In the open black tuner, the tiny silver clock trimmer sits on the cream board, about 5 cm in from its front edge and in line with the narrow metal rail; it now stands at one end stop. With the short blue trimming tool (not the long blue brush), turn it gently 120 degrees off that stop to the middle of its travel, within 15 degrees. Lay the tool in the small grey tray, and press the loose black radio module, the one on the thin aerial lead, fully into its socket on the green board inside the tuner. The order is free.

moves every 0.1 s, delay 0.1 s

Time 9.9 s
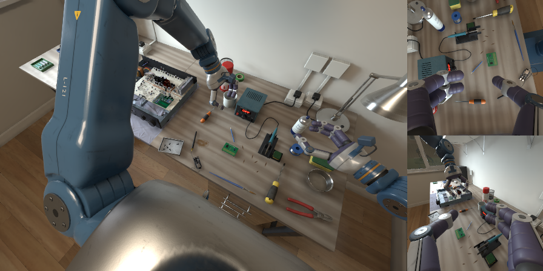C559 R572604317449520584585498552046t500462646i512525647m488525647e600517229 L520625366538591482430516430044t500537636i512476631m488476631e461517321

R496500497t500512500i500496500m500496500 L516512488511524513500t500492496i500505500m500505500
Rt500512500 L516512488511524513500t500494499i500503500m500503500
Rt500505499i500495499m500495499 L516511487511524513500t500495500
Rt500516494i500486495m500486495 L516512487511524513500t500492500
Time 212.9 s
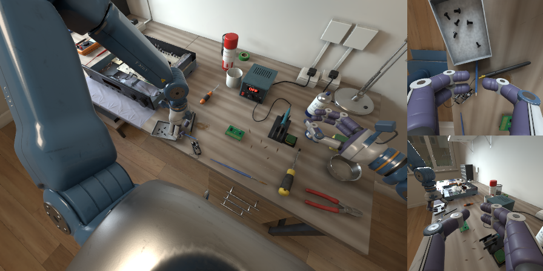C559 R570589318444517581582500557019t500482645i512517647m488518647e594510224 L475638342500600500552500585019t500520629i512484630m488484630e433512318

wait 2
Li500499500
hold
L495501497499498499500
L495503497498495498500m500501500
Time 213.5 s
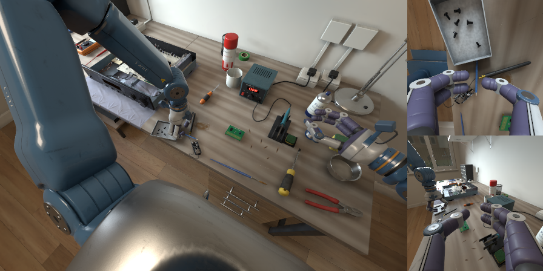C559 R570589318444517581582500557019t500482645i512517647m488518647e594510224 L475638342500600500552500585020t500519630i512482630m488482631e432512318

L495507497498491496500
L495510496498488495500t500499500
L494512496497487495500i500501500
L494514496497488495500i500500501
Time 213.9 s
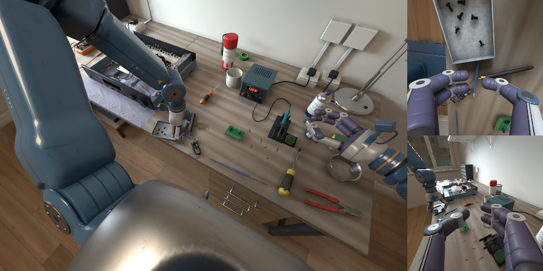C559 R570589318444517581582500557019t500482645i512517647m488518647e595510224 L475642342506600497540500592019t500519630i512482630m488483630e425518321

L494516496t500498499i500502500m500502500
L494516495500498499500t500499500i500501500m500501500
L495511495500499500500
L495505495
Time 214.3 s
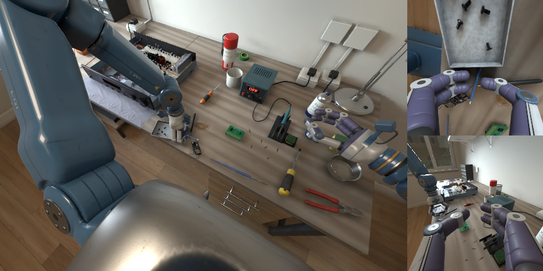C559 R570589318444517581582500557019t500482645i512517647m488518647e595510224 L475648342511599496532501595017t500517629i512483631m488484630e424522324

L494502496
L494501496
hold
hold
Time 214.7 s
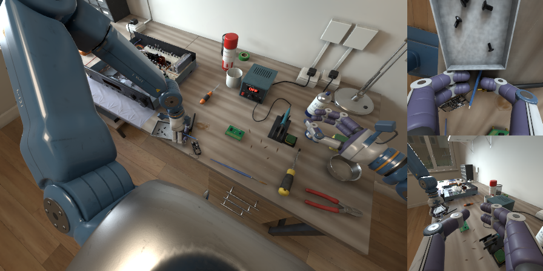C559 R570589318444517581582500557019t500482645i512517647m488518647e595510224 L475650342511599496531501595017t500517630i512484630m488484630e426523325

hold
L494500495
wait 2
Li500499501
hold
Lt500495500i500504501m500505500
hold
Lt500495500i500505501m500505500
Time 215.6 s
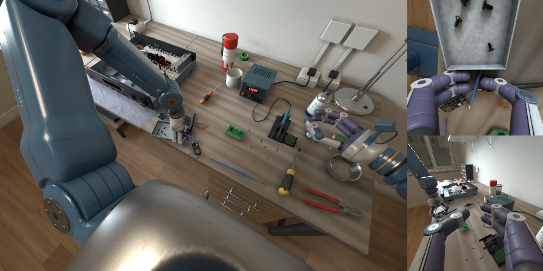C559 R570589318444517581582500557019t500482645i512517647m488518647e594510224 L475650342511599496531501595015t500516630i512484630m488485630e426523325

Lt500496500i500505500m500505500
Lt500497500i500505500m500505500
Lt500497500i500505500m500505500
Lt500499500i500504501m500505500
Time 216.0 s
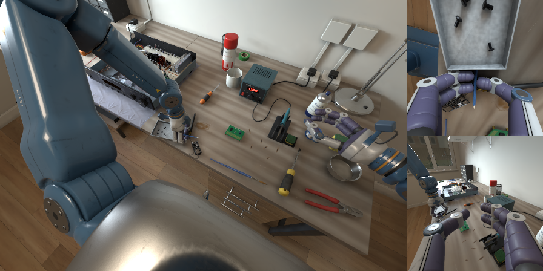C559 R570589318444517581582500557019t500482645i512517647m488518647e594510224 L475650342511599496531501595003t500511630i512491630m488491631e426523325

Lt500500499i500499500m500501499
Lt500498497i500500499m500501498
Lt500497497
Lt500496498i500502499m500502499
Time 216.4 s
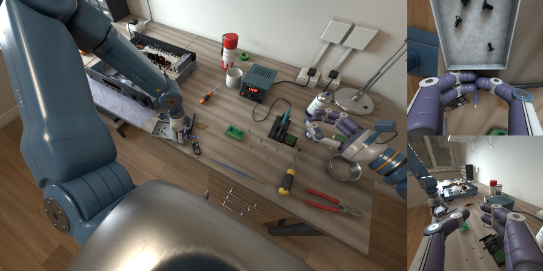C559 R570589318444517581582500557019t500482645i512517647m488518647e595510224 L475650342511599496531501595001t500511629i512492630m488493630e426523325

Lt500497499
hold
hold
hold
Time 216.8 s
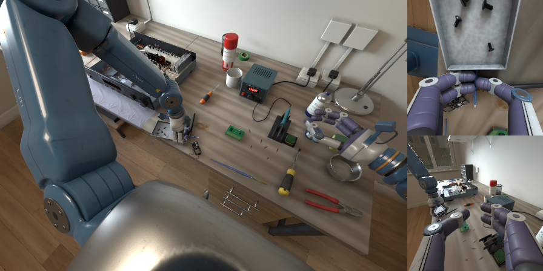C559 R570589318444517581582500557019t500482645i512517647m488518647e594510224 L475650342511599496531501595000t500509629i512492630m488493630e426523325

hold
L494498495
L494496495
L494493495
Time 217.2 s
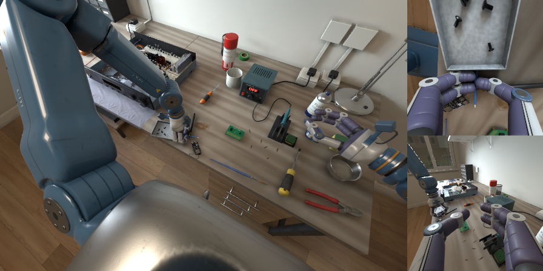C559 R570589318444517581582500557019t500482645i512517647m488518647e594510224 L475650342511599496531501595000t500509629i512492630m488493630e426523325

L495490496
L495488497i500503499m500503499
L496486498
L496488498t500496498m500504498
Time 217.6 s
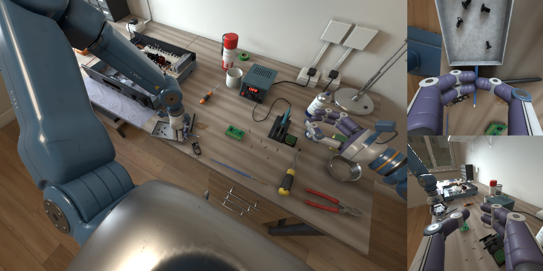C559 R570589318444517581582500557019t500482645i512517647m488518647e595510224 L476646342511599496531501595000t500509629i512493630m488493630e424521323

L496490499
Lt500495498i500504498m500505498
hold
L494499496t500494497i500505497m500505497
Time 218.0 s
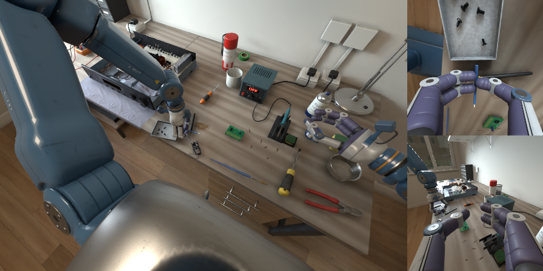C559 R570589318444517581582500557019t500482645i512517647m488518647e594510224 L476642343511599496531501595000t500509629i512493630m488493631e423519321

hold
hold
hold
L492492504501503502500t500493496m500506496
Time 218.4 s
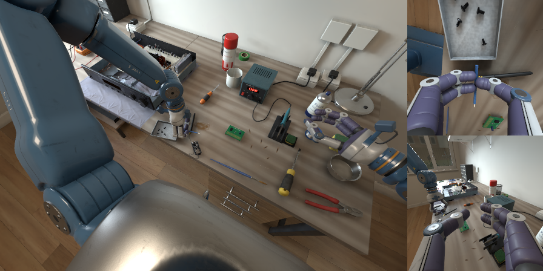C559 R570589318444517581582500557019t500482645i512517647m488518647e595510224 L476642343511599496532501595000t500509630i512493630m488494631e423519321

L490483513502506505500i500506497
L486471526504510509500
L482463536506514513500
L480462542508516515500
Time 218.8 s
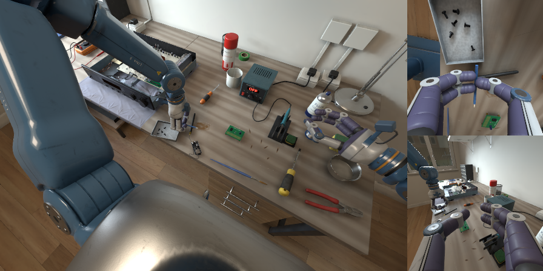C559 R570589318444517581582500557019t500482645i512517647m488518647e595510224 L474636350504600499540500592000t500509630i512493630m488494631e426515318

L478464546509516515500
L476469546509515514500
R500499498 L472470549511515515500
L470474547512515515500
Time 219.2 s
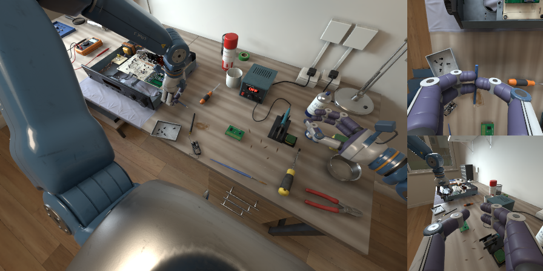C559 R570589318444517581582500557019t500482645i512517647m488518647e594510224 L466621370484598512560500580000t500509630i512493630m488494631e430509314

L469477548514515514500
L468482548516514514500
L464486550518514515500
L462492548519513515500
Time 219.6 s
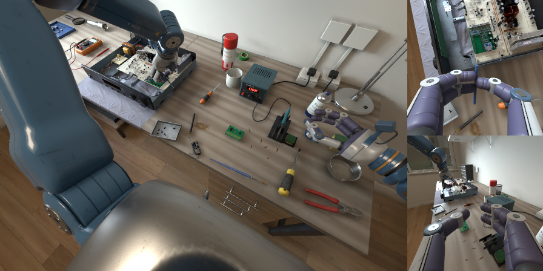C559 R570589318444517581582500557019t500482645i512517647m488518647e594510224 L454611392471589535576499565000t500509630i512493630m488494631e427511315

L460495548520513514500
L460499545521513513500
L460502542523513513500
L462508537524513512500
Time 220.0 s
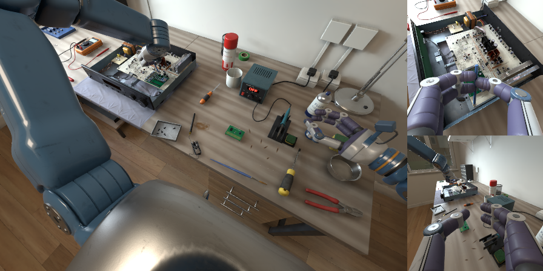C559 R570589318444517581582500557019t500482645i512517647m488518647e594510224 L437608416464565567588500547000t500509630i512493630m488494631e413525321

L465513530524513510500
L467519526524515509500
L471522521523517507500
L476521515518522504500
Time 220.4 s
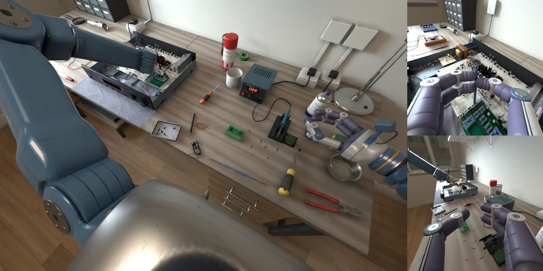C559 R570589318444517581582500557019t500482645i512517647m488518647e595510224 L426612429471538588595500532000t500509630i512493630m488494631e403539323

L481517509513526501500
L486511502507528500500
L491506497504529500500
L493503494501528500500
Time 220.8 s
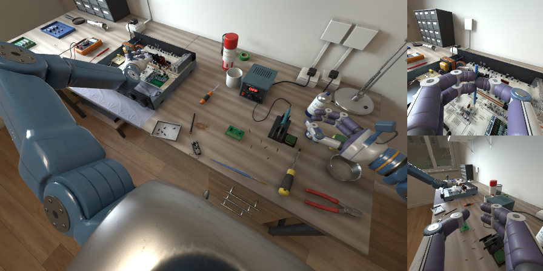C559 R570589318444517581582500557019t500482645i512517647m488518647e595510224 L421619437502519598600500498000t500509630i512493630m488494631e391556319

L494502493499527500500
L495501494499527501500
L499500494499528501500
L503500494498526501500
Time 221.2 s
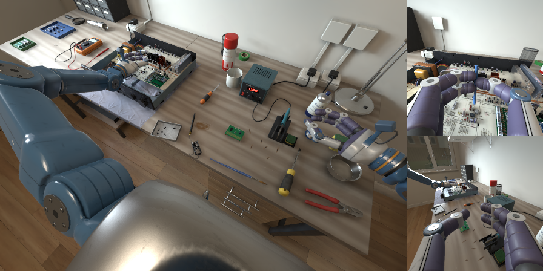C559 R570589318444517581582500557019t500482645i512517647m488518647e595510224 L421621437539517590592501460000t500509630i512493630m488494631e389561318

L503500494497521500500
L501498495498514500500
L500497495499509500500
L499496495500504500500
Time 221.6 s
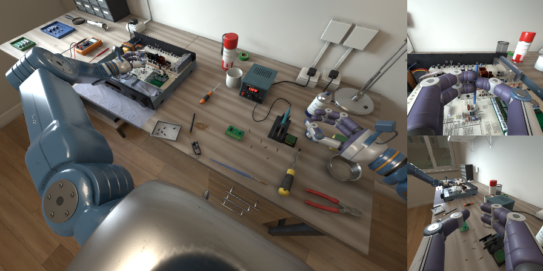C559 R570589318444517581582500557019t500482645i512517647m488518647e594510224 L423622436565519573574500433000t500509630i512493630m488494631e401562328

hold
hold
L498496496
hold
hold
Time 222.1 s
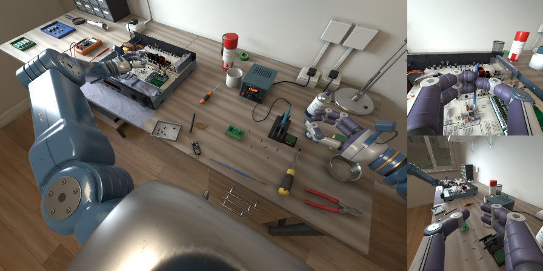C559 R570589318444517581582500557019t500482645i512517647m488518647e595510224 L423622436568519570572500430000t500509630i512493630m488494631e403564329

L498497497500503500500
L500498496500507500500
L503500495500506501500
L502500495
